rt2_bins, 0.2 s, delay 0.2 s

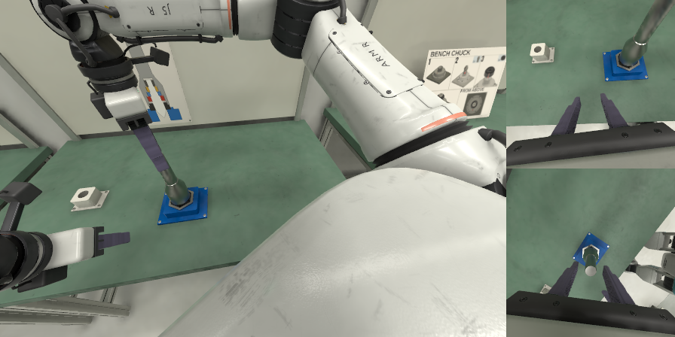R 507 -74 1023, 0 0 -100, -99 11 0, 60. L 456 104 901, 41 -21 -89, -44 -90 0, 49. Base. Camera 131 -52 1301, 52 -45 -73, -65 -76 0

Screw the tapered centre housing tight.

0 128 113 138 130 111 144 136 128 128 128 128 128 128 158 128 128 128
